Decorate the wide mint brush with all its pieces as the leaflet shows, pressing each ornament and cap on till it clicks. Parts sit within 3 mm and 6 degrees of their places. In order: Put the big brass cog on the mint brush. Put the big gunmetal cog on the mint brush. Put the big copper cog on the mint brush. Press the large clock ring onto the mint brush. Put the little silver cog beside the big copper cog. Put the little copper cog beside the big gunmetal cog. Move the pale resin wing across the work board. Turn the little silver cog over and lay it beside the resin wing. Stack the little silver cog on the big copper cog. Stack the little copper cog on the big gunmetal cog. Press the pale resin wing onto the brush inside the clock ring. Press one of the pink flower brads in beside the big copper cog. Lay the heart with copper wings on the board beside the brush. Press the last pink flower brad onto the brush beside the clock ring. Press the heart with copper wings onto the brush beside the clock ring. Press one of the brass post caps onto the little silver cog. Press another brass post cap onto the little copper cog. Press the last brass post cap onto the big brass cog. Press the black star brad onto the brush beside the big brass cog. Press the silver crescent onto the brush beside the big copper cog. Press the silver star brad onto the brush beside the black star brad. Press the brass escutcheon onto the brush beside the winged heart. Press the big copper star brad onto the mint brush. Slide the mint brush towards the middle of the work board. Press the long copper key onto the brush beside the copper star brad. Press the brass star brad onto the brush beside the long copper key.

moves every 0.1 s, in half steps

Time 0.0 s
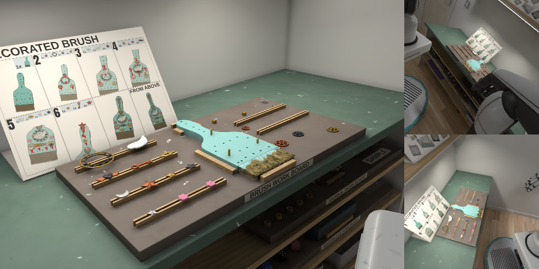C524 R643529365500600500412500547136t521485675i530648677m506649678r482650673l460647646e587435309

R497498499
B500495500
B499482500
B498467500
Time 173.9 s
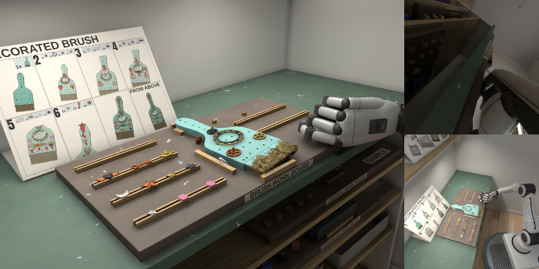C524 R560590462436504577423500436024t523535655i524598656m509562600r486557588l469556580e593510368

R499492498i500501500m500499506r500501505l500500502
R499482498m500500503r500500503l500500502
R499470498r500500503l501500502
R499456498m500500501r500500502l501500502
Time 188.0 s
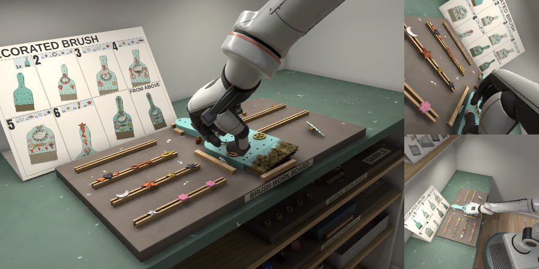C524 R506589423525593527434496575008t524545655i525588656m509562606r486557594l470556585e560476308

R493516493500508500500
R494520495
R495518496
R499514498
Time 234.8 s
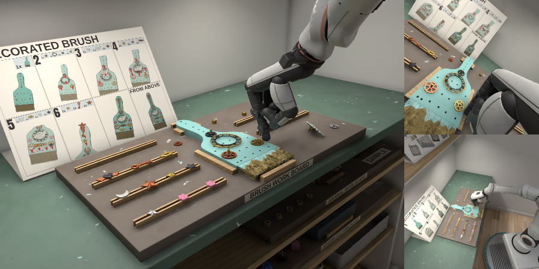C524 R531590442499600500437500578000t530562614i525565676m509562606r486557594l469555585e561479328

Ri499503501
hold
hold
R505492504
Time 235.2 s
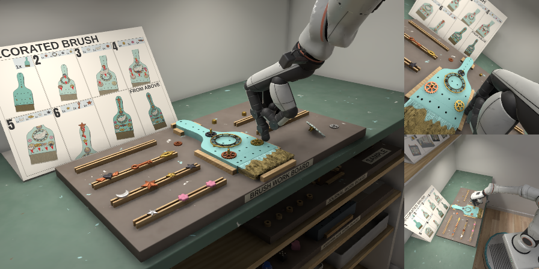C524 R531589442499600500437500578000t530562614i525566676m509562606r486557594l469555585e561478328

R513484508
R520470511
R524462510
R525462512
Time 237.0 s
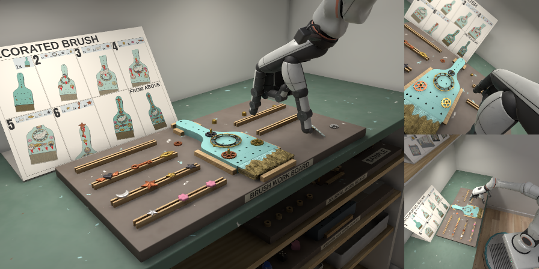C524 R537580446499600500437500578094t522487676i521643678m509562606r486557594l469556585e562478327

hold
Ri500506498
R502498499t500509502i500498500
R506496501t500512501i500492500
R509494503t500512501i500491500
R514494507t500511500i500493499
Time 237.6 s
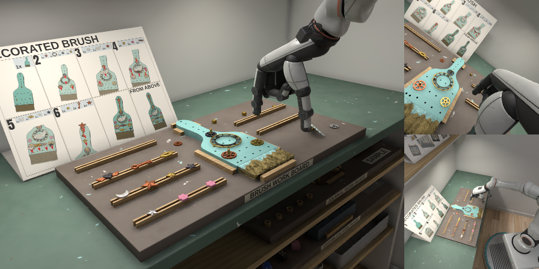C524 R538580446499600500437500578081t521496677i522634679m509562606r486557594l469556585e562478327

R518496509t500512500i500492499
R522500511t500512500i500489500
R525502512t500512500i500489500
R525500512t500511500i500488500
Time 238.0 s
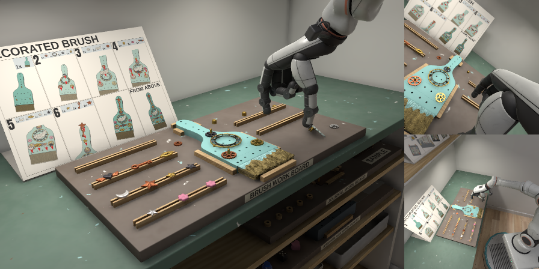C524 R543580449499600500437500578061t521510677i522622678m509562606r486557594l469556585e563479330

R524500510503500501500t500510500i500489497
R524502510t500509496i500489490
R524502510t500509491i501488481
R525502512t501510483i502489482
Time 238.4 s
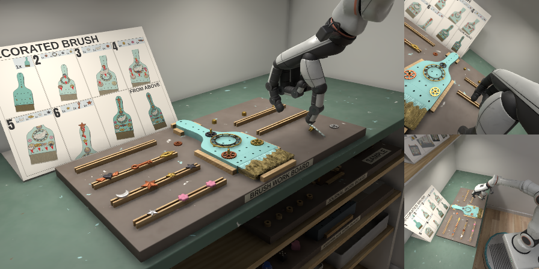C524 R548580451499600501437499578040t522523673i522606668m509562606r486557594l469556585e564480332

R525502512t501507485i502490489
R522502511i502490497
R522502511t501506493i501494499
R525502512t502511496i501495500
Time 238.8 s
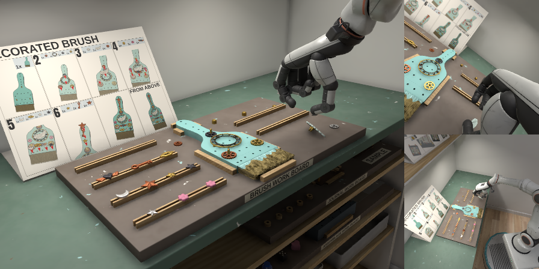C524 R554581454499600501437498578025t523531657i525594657m509562606r486557594l469556585e566481335

R524504510i500495500
R524504510t501508499
R524502510t500502500
R522504511t500501500
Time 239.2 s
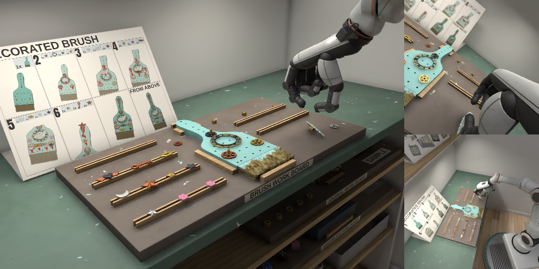C524 R559582457499600501437499578012t524542655i525590657m509561606r486557594l469556585e568482339

R522504511t500501500
R524504510503500501500t500503500
R524506510t500501499i500497498m500500499r500500499l501500499
R522506511t500501500i500499500m500501500r500501500l501500500
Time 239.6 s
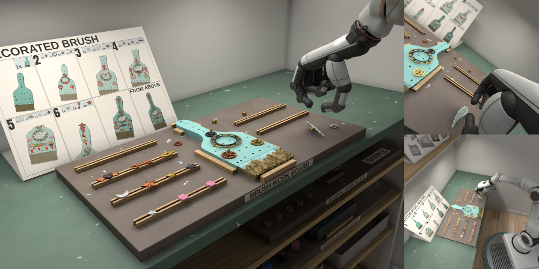C524 R564583460498600502437497578010t524544655i525589657m509561605r486557594l469556585e570484342

R522506511i500498499
R524506510t500504499i500496499m500500498r500501498l500500498
R522506511t500501500i500499500m500500501r500500501l500499500
R521506510i500501500m500500501r500500501l500499500
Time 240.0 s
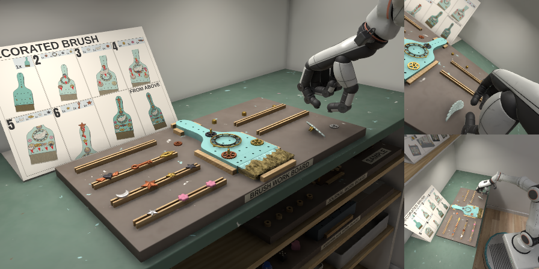C524 R569585463498600502437497578007t524546654i525587656m509561604r486557593l470556584e572486345

R523508509l501500501
R523508509
R521508510
R520510511
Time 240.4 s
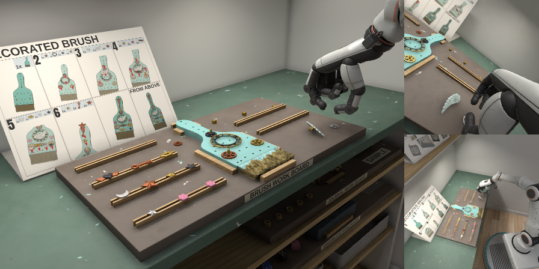C524 R574587465498600502437498578009t524545654i525589656m509562605r486557594l470555585e574488348

R521510510503500501500
R520514508
R517516508
R512514507
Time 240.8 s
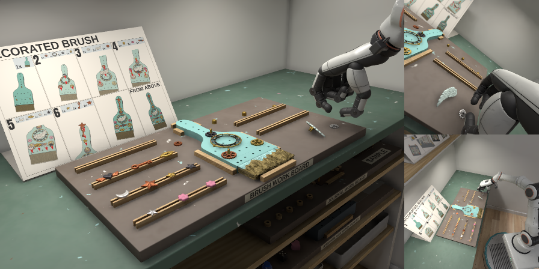C524 R579590467498600503437497577009t524545654i525589656m509562605r486557594l470555585e576490351

R507512503500500500500
R503508501
R502504499
R501502497
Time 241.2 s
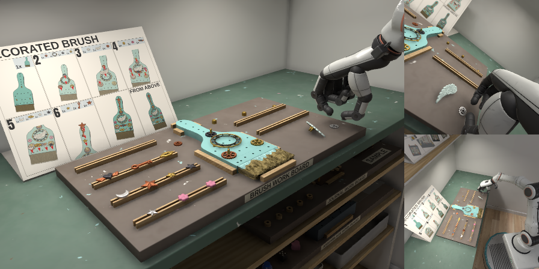C524 R580592468498600503437497577009t524545654i525589656m509562605r486557594l470555585e577491353

hold
hold
R495506496
R493514493
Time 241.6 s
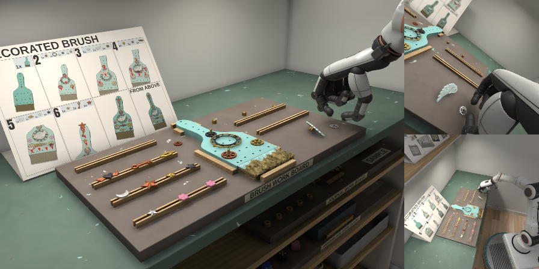C524 R580593468498600503437497578009t524545654i525589656m509562605r486557594l470555585e577491353

R490518492
R491514494
R494512495
R498510497
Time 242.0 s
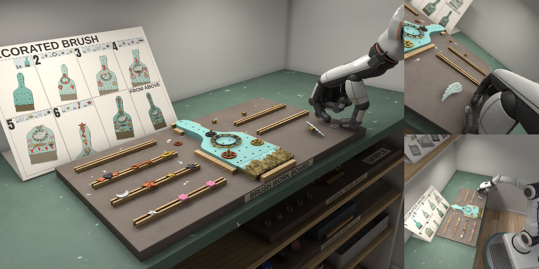C524 R578597467498600503437497578009t524545654i525589656m509562605r486557594l470555585e577491353

R499506498
R499502498
R499500498
Rt500503500i500498500
Rt500506500i500495500
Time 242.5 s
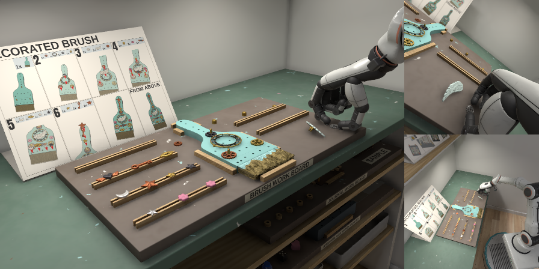C524 R578598467498600503437497578009t524545654i525589656m509562605r486557594l470555585e577491353

hold
Ri501495500
Rt500498500i500498500
Rt500501498i500496498m500500499r500500498l500500499
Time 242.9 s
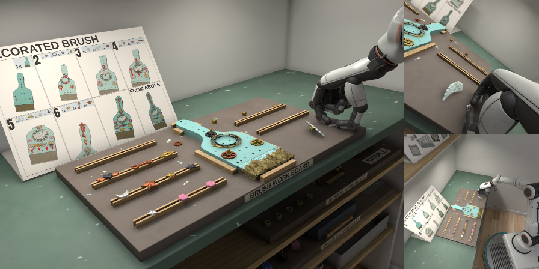C524 R578598467498600503437497578003t524549655i525585657m509562605r486557594l470555585e577491353

Rt501505496i501493496m500500496r500500496l500500496
Rt501505498i501495497m500500495r500500496
Rt501507498i501493497m500500495r500500496l501501496
Rm500500495r500500496l501501496
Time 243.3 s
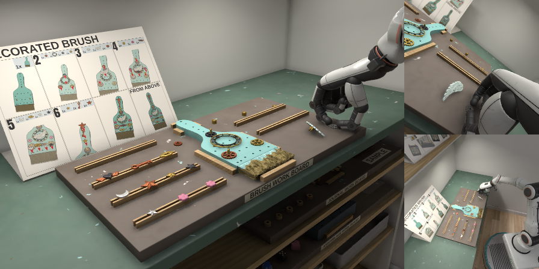C524 R578598467498600503437497578003t525548654i525584656m509562600r486557590l470556581e577491353

Rt500504499i501496499m500500496r500500496
Ri501496498m500500496r500501496l501501497
Rm500500496r500501496l500501497
Rm500500496r500501496l500501497
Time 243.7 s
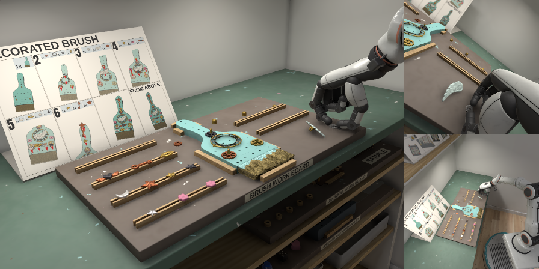C524 R578598467498600503437497578003t525549654i526584657m509562595r486558585l470557576e577491353

Rm500500496r499501496l500501497
hold
R499500498m500501497r499501497l500501498
hold
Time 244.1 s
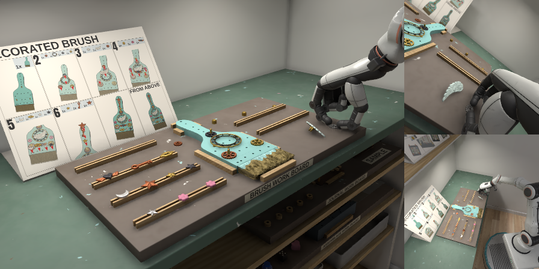C524 R578598467498600503437497578003t525549654i526584657m509562591r486559581l469558573e577491353

Rm500502498r500502498l500501499
hold
hold
R499490498
R495480496
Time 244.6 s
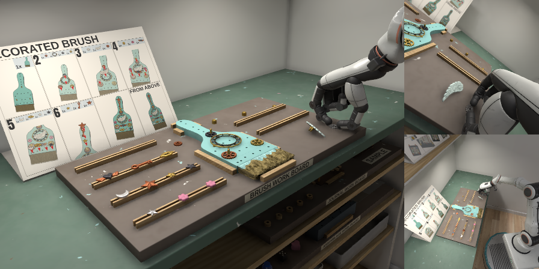C524 R578598466498600503437497578004t524548655i526584656m509564589r486560579l469559572e577491353

R483468490
R465464478
R441466463t501505498r500501500
R422472454t501506497i501494497
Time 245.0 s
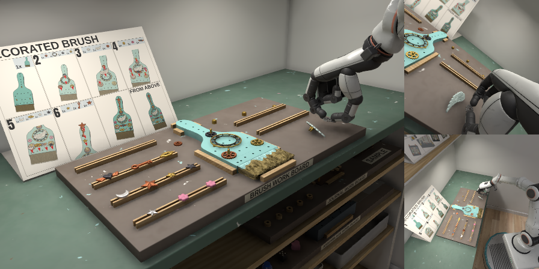C524 R571591462498600503437496578004t525548655i526584656m509564589r486560579l469559572e573486346

R414476448t501507497
R412482446t501508496i501492496
R411486444t501509496
R411488444t501510495i502491495
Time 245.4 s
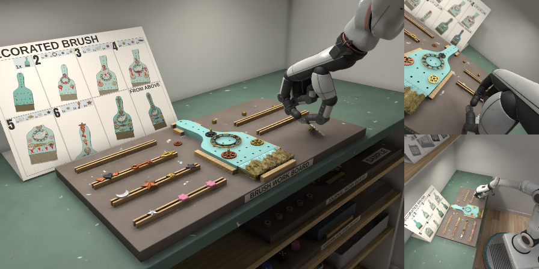C524 R552587451498600503437497578004t525549655i525584656m509564589r486561580l469559572e565480334

R412490446
R410492445t501511495i502490495
R412494446
R412496446
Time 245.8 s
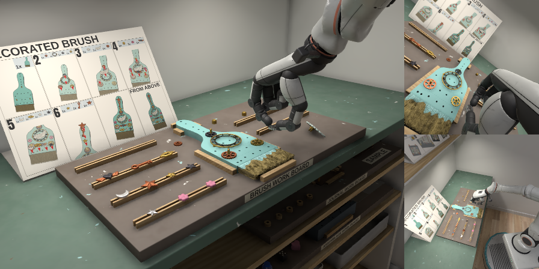C524 R533586439499600503437497578004t525549654i526584656m509564589r486561580l469559572e561477322

R411498444
R412500446
R424504452
R442508465
